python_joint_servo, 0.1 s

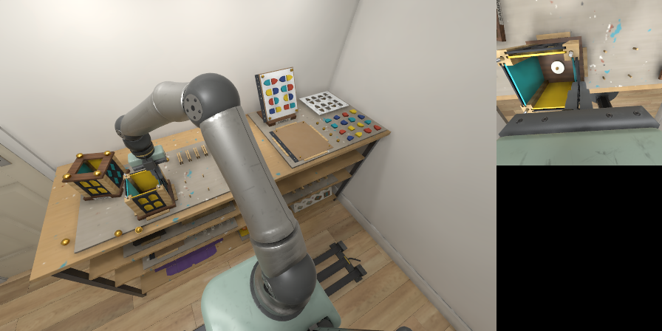R joints -5 39 29 90 -19 59 39, 546 237 157, -5 0 -100, -1 -100 0, 2. Torso joints 580. Base. Camera 2 116 727, 58 -29 -76, -44 -90 0
arm.servo_j([-0.086, 0.676, 0.502, 1.563, -0.328, 1.033, 0.682])
arm.gripper.move(0.002)
torso.move(0.580)
base.move(0.000, 0.000, 0.000)

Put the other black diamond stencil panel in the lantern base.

arm.gripper.move(0.014)
